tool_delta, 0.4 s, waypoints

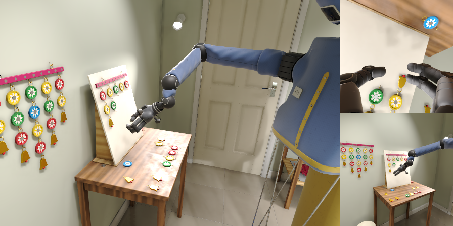R -195 502 1141, -78 60 18, -4 24 -97, 47, tips 0 -36 159, 15 34 160, -15 34 160. Base. Camera 720, 2 35 94, 100 -6 0

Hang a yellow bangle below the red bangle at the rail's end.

R602434482483548492499t500500500i500500500 B500500500
